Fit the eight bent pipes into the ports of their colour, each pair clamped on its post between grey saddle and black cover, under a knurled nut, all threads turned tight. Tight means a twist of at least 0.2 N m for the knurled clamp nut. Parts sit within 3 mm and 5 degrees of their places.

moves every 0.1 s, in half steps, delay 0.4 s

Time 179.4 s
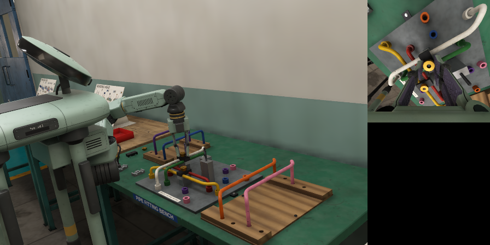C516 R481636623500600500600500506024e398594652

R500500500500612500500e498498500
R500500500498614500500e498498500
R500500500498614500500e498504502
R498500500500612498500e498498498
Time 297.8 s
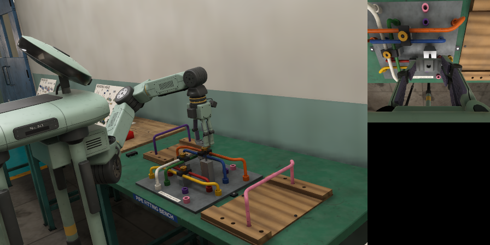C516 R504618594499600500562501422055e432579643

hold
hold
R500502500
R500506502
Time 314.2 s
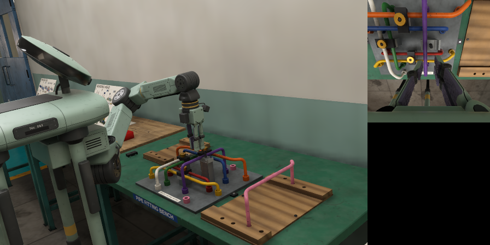C516 R498618588500600500563500422026e430579644

R589500435e598518438
R589504435e587510431
R591504433
R589506435
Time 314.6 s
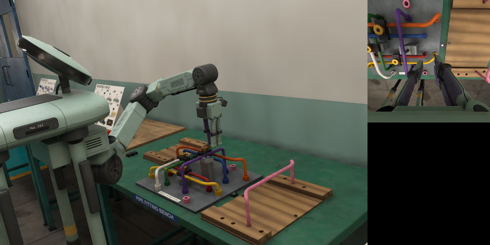C516 R515613576499600500563500422026e451577634

R591508435
R590514437
R590520437
R582530442
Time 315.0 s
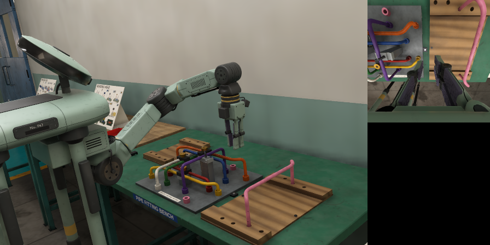C516 R536613561499600500563500422026e473580615

R570538451
R550546466
R529550482
R514540495
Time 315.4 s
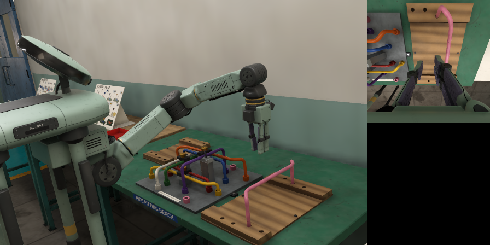C516 R552615550499600500563501422026e483582601

R506526498
R500512500
hold
hold
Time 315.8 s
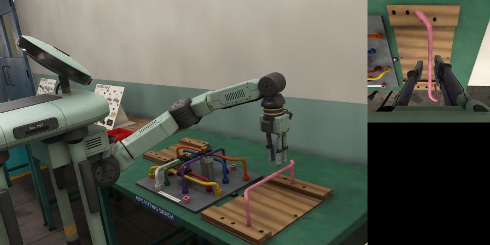C516 R563623543499600500563501422026e490587590

hold
R502508500
R500516500
R500526500
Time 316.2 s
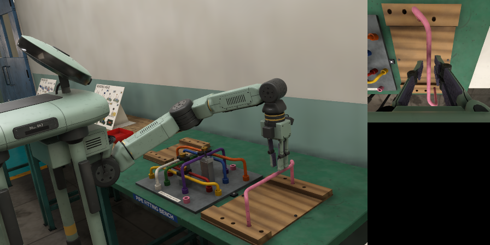C516 R563627542500600500563500422026e490588591

R500530500
R500526500
R500518500
hold
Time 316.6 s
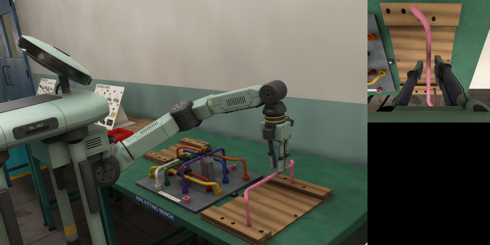C516 R563629542500600500563500422026e491589591

hold
hold
R500500500500500500474
hold
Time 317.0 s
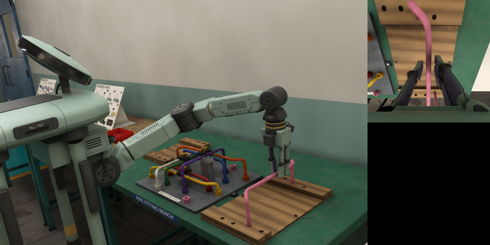C516 R563634542500600500563500422026e491591593

hold
hold
hold
hold
hold
